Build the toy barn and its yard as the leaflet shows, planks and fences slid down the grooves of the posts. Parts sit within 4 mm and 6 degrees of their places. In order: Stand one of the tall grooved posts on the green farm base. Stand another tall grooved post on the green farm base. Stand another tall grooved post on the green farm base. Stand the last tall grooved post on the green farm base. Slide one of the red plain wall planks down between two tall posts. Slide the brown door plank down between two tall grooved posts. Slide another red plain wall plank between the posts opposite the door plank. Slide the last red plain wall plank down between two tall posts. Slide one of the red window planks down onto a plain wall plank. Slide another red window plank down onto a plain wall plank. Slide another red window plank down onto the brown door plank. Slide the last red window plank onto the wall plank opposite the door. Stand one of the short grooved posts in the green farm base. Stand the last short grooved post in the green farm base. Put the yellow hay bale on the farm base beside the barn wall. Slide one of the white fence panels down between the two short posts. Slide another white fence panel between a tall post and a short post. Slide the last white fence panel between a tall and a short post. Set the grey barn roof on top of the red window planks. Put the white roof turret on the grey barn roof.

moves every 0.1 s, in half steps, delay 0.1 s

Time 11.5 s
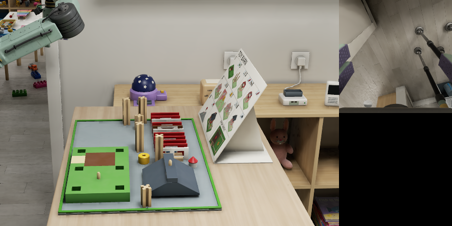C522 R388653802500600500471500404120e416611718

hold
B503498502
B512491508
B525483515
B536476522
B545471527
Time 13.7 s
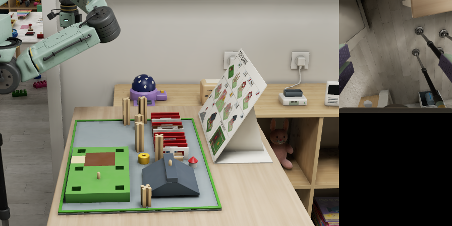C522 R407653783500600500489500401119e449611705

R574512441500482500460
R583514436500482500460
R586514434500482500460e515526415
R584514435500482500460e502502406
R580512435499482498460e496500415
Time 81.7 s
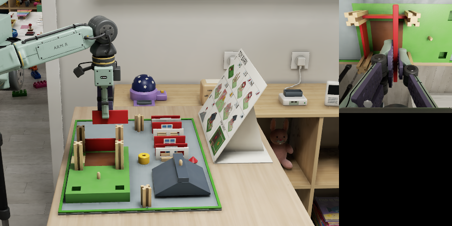C522 R455657628501600500509500400005e372619597

R477550472
R491550489
R499534498
R500516500
hold
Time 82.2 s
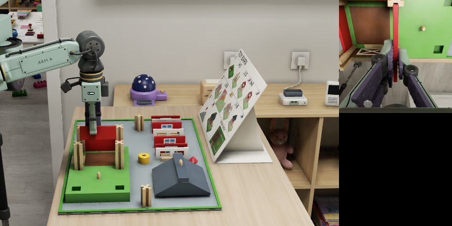C522 R449667620500600500509500400005e364626595

hold
hold
R503508501
R503516501
R501528502
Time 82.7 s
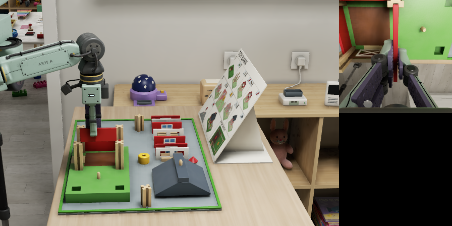C522 R449669620500600500509500400005e364626595

R500538500e493514497
R500552500e495520496
R500558500e494528494
R500562500e497530495
R500560500e495528496
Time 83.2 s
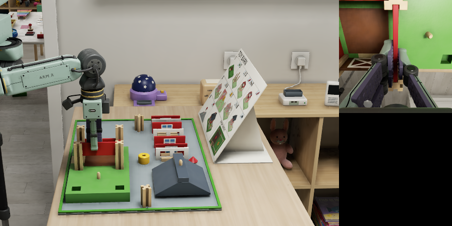C522 R449681620500600500509500400005e364631594

R500548500
R500532500
R500516500
hold
hold
R500504500500500500511
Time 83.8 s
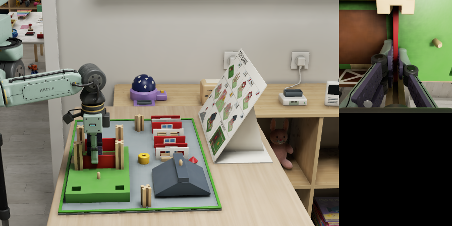C522 R449690620500600500509500400005e363637594

hold
hold
hold
hold
hold
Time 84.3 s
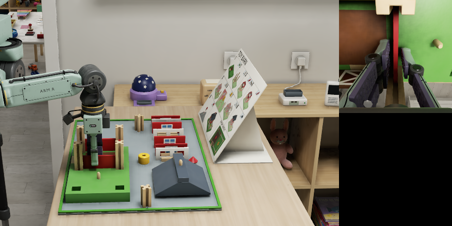C522 R449691620500600500509500400017e363637594

R500486500
R500466500
R501442502
R505426504e510462505
R521424515e528456506
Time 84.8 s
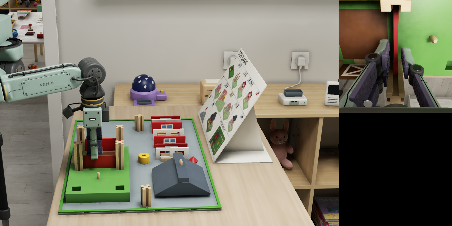C522 R449683620500600500509500400017e363634594

R545432533e557454509
R569458549e582464510
R581492558e596480513
R586514562e601492517
R588520565e601498521
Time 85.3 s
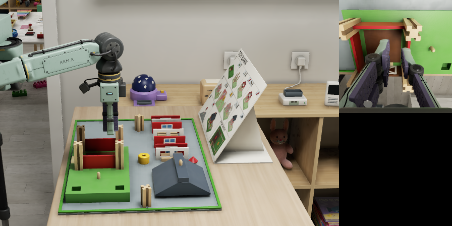C522 R463670630500600500509500400017e380624596

R589522567e600502527
R587524563e596506532
R587524563e593504538
R587522563
R585532560
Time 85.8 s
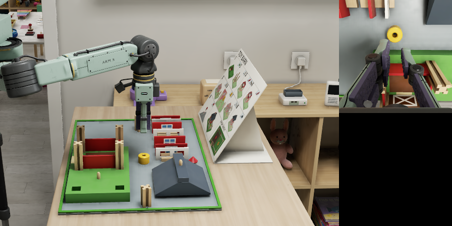C522 R486676647499600500509500400017e407624605

R576548554
R553556540
R525556517
R507542503e504516500
hold
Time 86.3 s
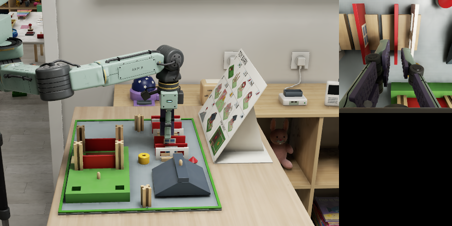C522 R503687659500600500509500400017e425631614

hold
hold
hold
R500518500
R500534500
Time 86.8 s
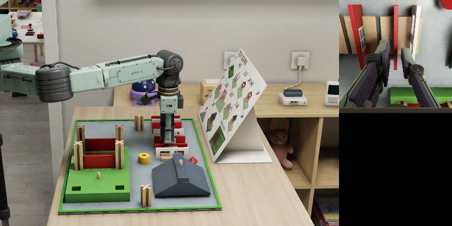C522 R503690659500600500509500400017e424631614

R499538498
R500532500
R500518500
R500506500
hold
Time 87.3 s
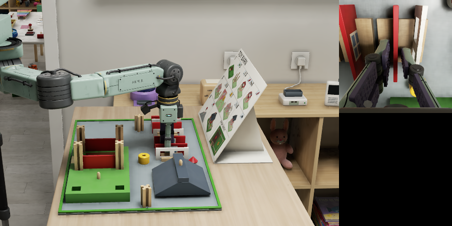C522 R503697659500600500509500400017e425636613

hold
R500500500500500500483
hold
hold
hold
hold
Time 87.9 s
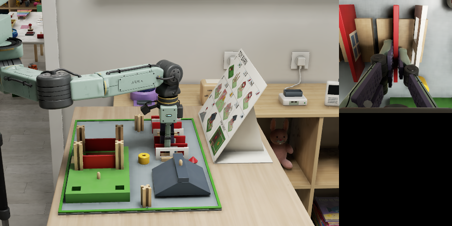C522 R503697659500600500509500400006e424636613

hold
R500496500
R500476500
R499454498e498472504
R491428494e492458503
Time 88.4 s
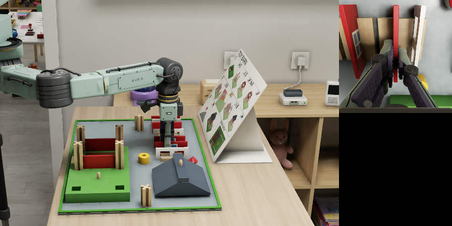C522 R503694659500600500509500400005e424635613

R480414487e480458494
R456422468e456460478
R434440452
R421454441
R417462439
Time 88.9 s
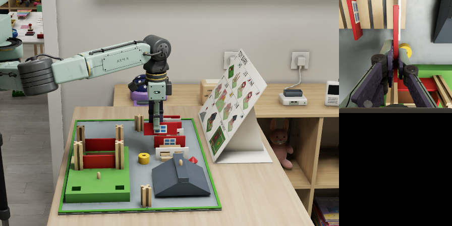C522 R492675651501600500509500400005e415625609

R413468437e408488463
R413470437e404488468
R413468437e403490474
R412466435e402492479
R412466435
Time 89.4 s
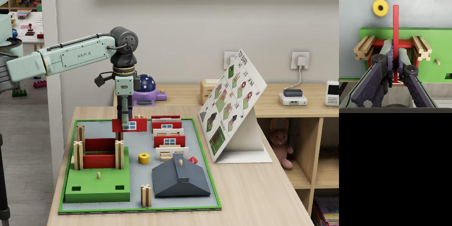C522 R468666634501600500509500400005e389622599

R414472438
R428490446
R446512459e432498500
R470530479e455482507
R489536493e479490504
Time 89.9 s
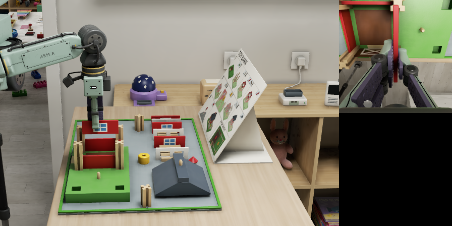C522 R450663621500600500509500400005e366622596

R499524498
hold
R500500500
hold
R500502500
R502508499
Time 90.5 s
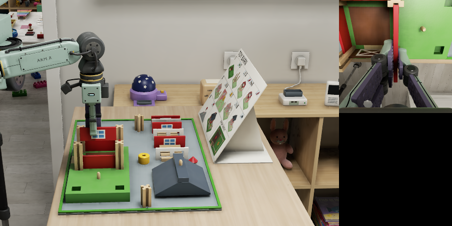C522 R449667620500600500509500400005e363621597

R503514501
R501520502
R500526500
R500536500
R500544500e495516496
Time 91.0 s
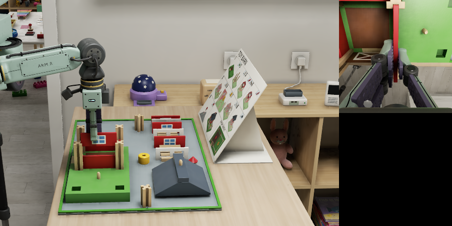C522 R449673620500600500509500400005e363624596

R500538500
R500526500
R500514500
hold
hold
R500504500500500500511
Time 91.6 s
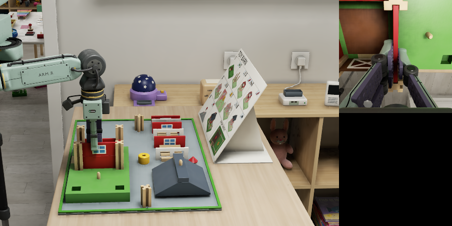C522 R449680620500600500509500400005e363627595

hold
hold
hold
hold
hold
R500488500
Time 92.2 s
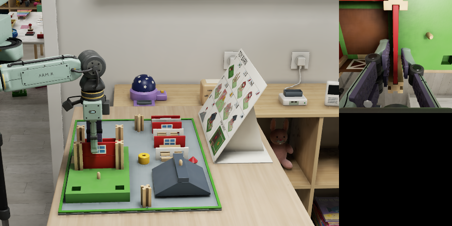C522 R449680620500600500509500400017e363627595

R500468500
R501446502
R502430503e505466508
R519436519e525460510
R542452544e556464510
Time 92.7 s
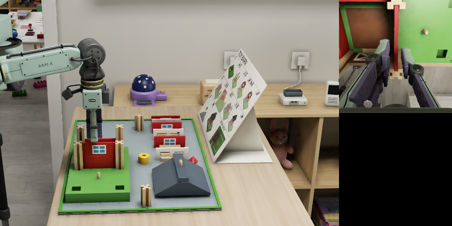C522 R450670621500600500509500400017e363623596

R562480565e577472510
R571506571e587484511
R573522575e591494513
R573528575e592498518
R571530576e592502522
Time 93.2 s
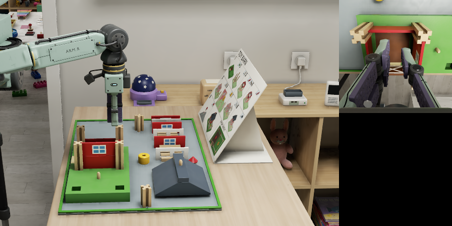C522 R465666636500600500509500400017e384616599

R570528574e591504528
R573528575e591508532
R573528575e590508538
R573530575e589512543
R573528575e586512550
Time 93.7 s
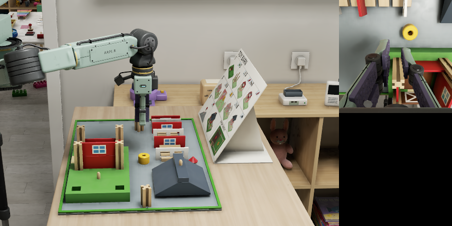C522 R485673657499600500509500400017e409617608

R567536569e578518548
R558552558e563526540
R540560541e546532528
R520556520e524528511
R505538504
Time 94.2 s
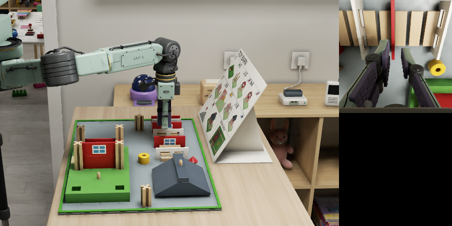C522 R501685674499600500509500400017e428623620

hold
R499504498
hold
hold
R500516500
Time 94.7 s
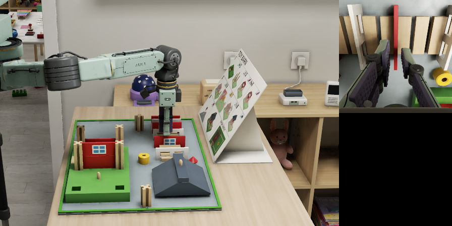C522 R501690674500600500509500400017e429625619

R499532498
R499538498
R500530500
R500518500
R500508500
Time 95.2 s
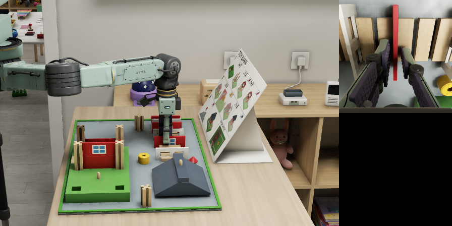C522 R501697674500600500509500400017e430629619

hold
hold
R500498500500500500483
hold
hold
hold
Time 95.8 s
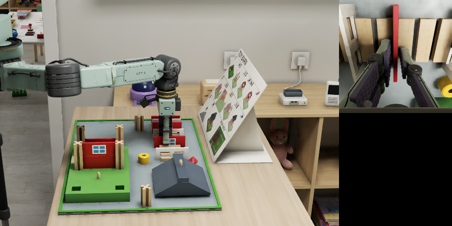C522 R501697674500600500509500400010e430630619

hold
hold
R500498500
R500480500e497482502
R497456499
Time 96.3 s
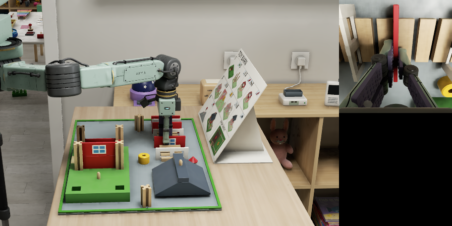C522 R501697674500600500509500400005e430630619

R488434496
R474424488
R447428476e450460473
R425442467e431462461
R414452462e421468457
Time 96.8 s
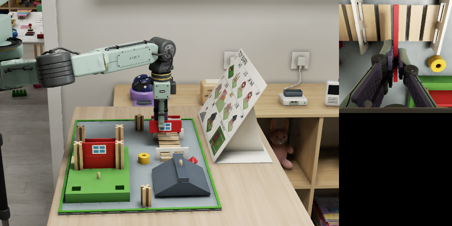C522 R495681671501600500509500400005e423621616

R411454459e417474458
R408454459e415478463
R409454460e410482467
R409454460e408484470
R412454461e410488477
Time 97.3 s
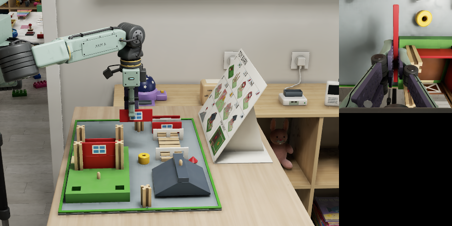C522 R471668661501600500509500400005e400614605

R413456460e410492481
R415464463e411500483
R431498470e428514484
R454534479e450526484
R479548489e476524489
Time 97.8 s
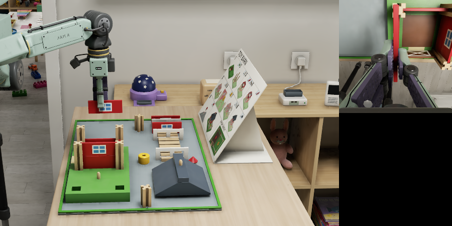C522 R449659651501600500509500400005e376613600

R493540497
R500522500
hold
hold
hold
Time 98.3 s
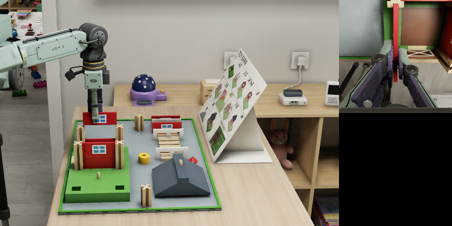C522 R447668650500600500509500400005e373617598

R500506500
R500514500
R500520500
R500526500
R500536500
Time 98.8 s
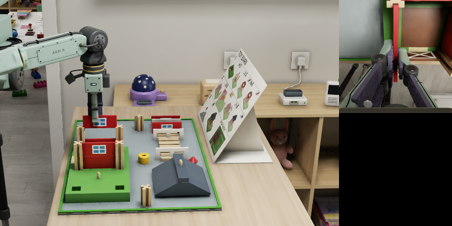C522 R447671650500600500509500400005e373619598

R500544500
R500538500e500514496
R500526500e499506498
R498514501e496502498
hold
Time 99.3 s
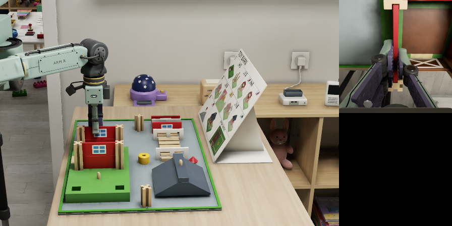C522 R447679650500600500509500400005e374622596

hold
hold
R500504500500500500511
hold
hold
hold
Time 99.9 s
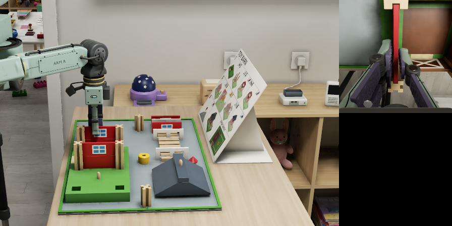C522 R446680650500600500509500400013e374622596

R500488500
R500468500
R503446501
R502430503
R519434519e523462514
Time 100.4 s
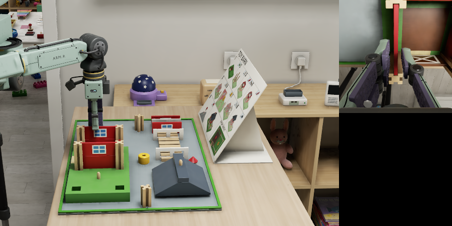C522 R447674650500600500509500400017e374620597

R542452544e559458522
R561480563e591472525
R569508572e612510520
R573524575e615520525
R573530575e604512534
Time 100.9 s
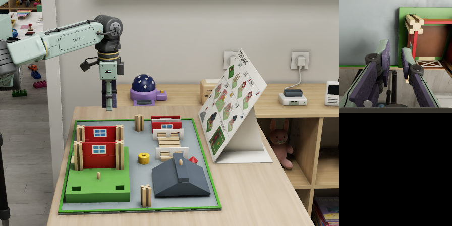C522 R458664662500600500509500400017e392614602

R570528574e593500543
R572528577e593502550
R573530575e588508553
R573530575e583512557
R572528573e578512560
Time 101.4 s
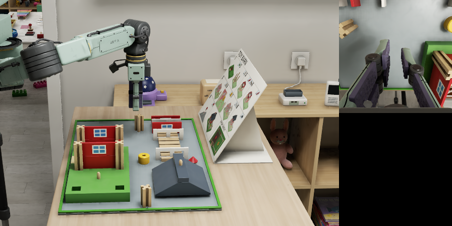C522 R478672683499600500509500400017e419616615

R570528574e574514565
R567538569e568524563
R559554560e556530555
R543560542e541532538
R519556519e520530513
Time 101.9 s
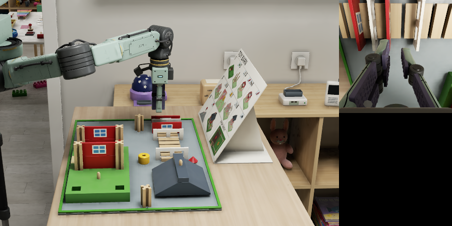C522 R496681701499600500509500400017e438621632

R507540503e506520498
Re500508496
R500504500
hold
hold
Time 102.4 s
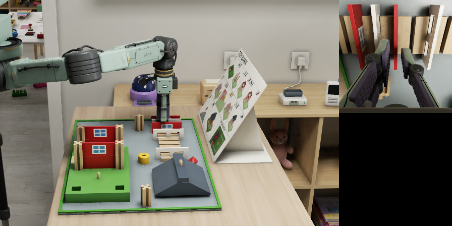C522 R499690704500600500509500400017e441625634

R499516498
R499532498
R500538500
R500532500
R500518500
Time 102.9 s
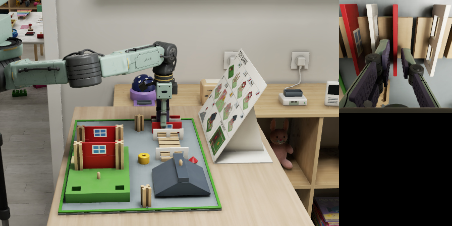C522 R499695704500600500508500400017e442628633

hold
hold
R500500500
R500500500500500500483
hold
hold
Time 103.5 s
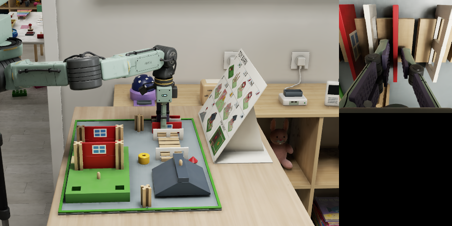C522 R499697704500600500509500400016e442629633

hold
hold
hold
R500496500
R500476500e497482502
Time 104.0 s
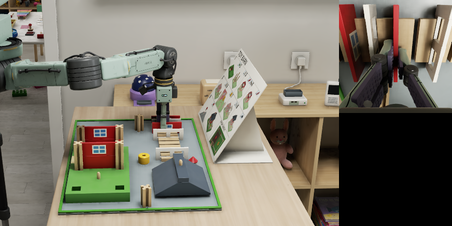C522 R499697704500600500509500400005e442629633

R499452498e495472503
R494428494500496500500e487462499
R488416484500490500500e479460489
R470428464501478502500e466470469
R454446446501468502500e453478452
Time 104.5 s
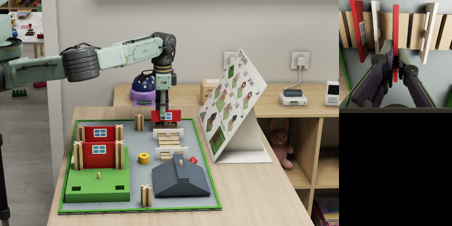C522 R497684702501600500512500401005e439622632

R449466438500462500500
R446476437498460501500
R446480437498462501500
R446482437499462503500
R446482437499460503500e439504451
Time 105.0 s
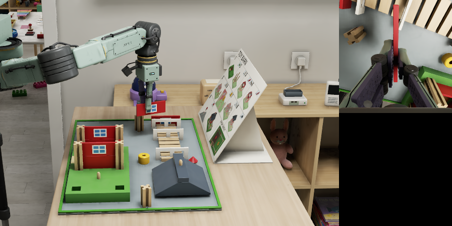C522 R484673686501600500544500410005e425619618

R447480434500460500500
R446480437500460500500
R446480437499460503500
R445480435499460503500e432514463
R448480436498462501500e429510467
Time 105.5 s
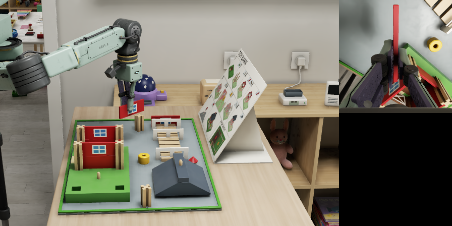C522 R469668669501600500574500433005e407623605

R445480435500460500500e419494473
R446480437500460500500e415488478
R446478437498462501500e412480484
R445478435498462501500e413484489
R448480436499460503500e410484493
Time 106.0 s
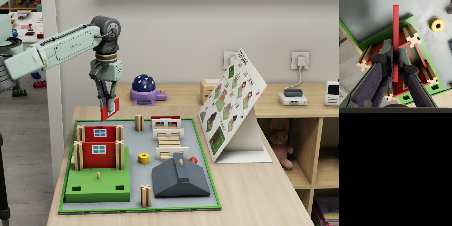C522 R455662652501600500593499463005e385622598

R448480436501460502500e413490498
R447480439500462500500e414490502
R448486440498462501500e422496504
R458514453498470501500e432496508
R471544466500478500500e447508505
